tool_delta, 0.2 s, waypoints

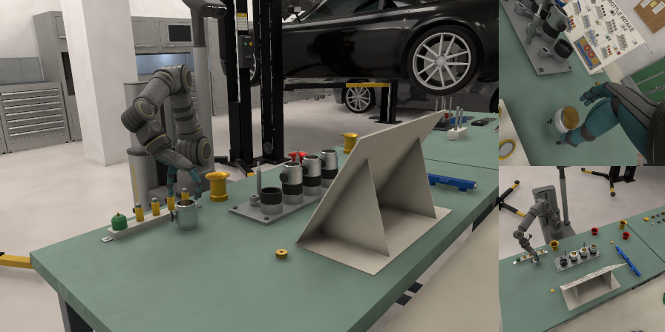R -175 325 916, 0 100 0, 92 0 -40, 66, tips 13 0 104, 18 78 105, 3 78 105. Base. Camera 419, -1 28 96, 100 4 0

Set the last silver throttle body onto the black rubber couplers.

R500501506500500500501t500498499i500500500m501501500 B500499500
